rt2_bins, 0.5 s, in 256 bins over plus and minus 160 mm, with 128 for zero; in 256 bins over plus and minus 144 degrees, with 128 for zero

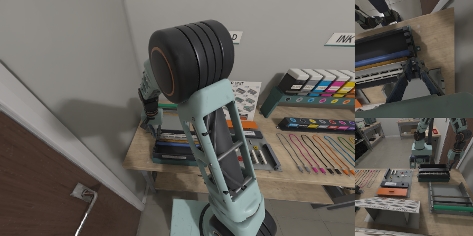R 409 295 1006, 0 0 -100, -3 100 0, 16. Base. Camera 1 142 1561, 71 6 -70, 8 -100 0

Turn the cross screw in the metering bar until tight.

0 128 128 137 128 128 156 226 128 128 128
